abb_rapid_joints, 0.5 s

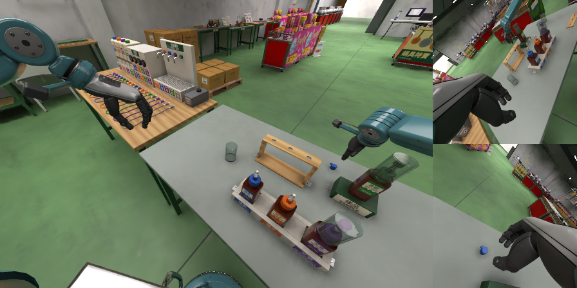R joints 103 48 -111 78 58 -69 89, 626 -406 919, 0 0 -100, 68 -74 -1, 31, tips 15 24 124, 24 70 126, 6 70 126. L joints 112 79 -85 112 113 -71 -21, 437 310 1092, 0 0 -100, -57 82 0, 22, tips 15 -29 124, 24 -65 126, 7 -65 126. Torso joints 284. Base. Head 12 45. Camera 157 17 1342, 70 15 -70, 21 -98 0
T_ROB_R: MoveAbsJ [102.7,47.6,-110.6,77.8,58.2,-68.6,89.0], vmax, fine, tool0;
T_ROB_R: g_MoveTo 31.4;
T_ROB_R: Set_thumb [14.5,23.6,124.3];
T_ROB_R: Set_index [24.0,69.9,125.7];
T_ROB_R: Set_middle [6.0,70.1,125.6];
T_ROB_L: MoveAbsJ [112.3,79.2,-85.2,112.1,112.7,-71.2,-21.0], vmax, fine, tool0;
T_ROB_L: g_MoveTo 21.6;
T_ROB_L: Set_thumb [14.7,-28.6,124.1];
T_ROB_L: Set_index [23.8,-65.0,125.9];
T_ROB_L: Set_middle [6.6,-65.3,125.6];
Set_torso [283.8];
Set_base [0.0,0.0,0.0];
Set_head [12.0,44.6];

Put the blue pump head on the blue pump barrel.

T_ROB_R: MoveAbsJ [93.9,34.0,-108.4,53.9,60.9,-73.1,99.1], vmax, fine, tool0;
T_ROB_R: g_MoveTo 31.7;
T_ROB_R: Set_thumb [14.8,24.2,124.3];
T_ROB_R: Set_index [24.0,70.0,125.7];
T_ROB_L: MoveAbsJ [112.3,79.2,-85.2,112.1,112.8,-71.2,-21.0], vmax, fine, tool0;
T_ROB_L: g_MoveTo 21.8;
T_ROB_L: Set_thumb [14.8,-28.3,124.2];
T_ROB_L: Set_index [23.8,-65.4,126.2];
T_ROB_L: Set_middle [6.6,-65.2,126.0];
Set_base [0.0,0.3,0.0];
